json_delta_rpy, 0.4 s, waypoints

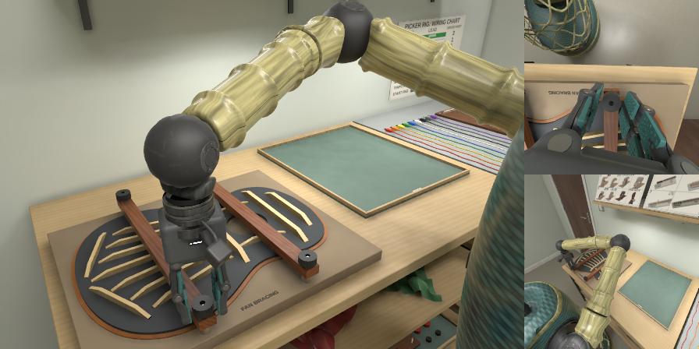R 445 331 90, 0 -1 -100, 43 90 -1, 38. Base. Camera 63 554 501, 66 -60 -45, -68 -73 -2

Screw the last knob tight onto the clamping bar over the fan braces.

{"arm": {"position": {"x": -1.0, "y": 0.0, "z": 0.2}, "rotation": {"roll": 0.1, "pitch": 0.1, "yaw": 48.8}}, "base": {"forward": 0.3, "left": 0.2, "turn_left": 0.0}}
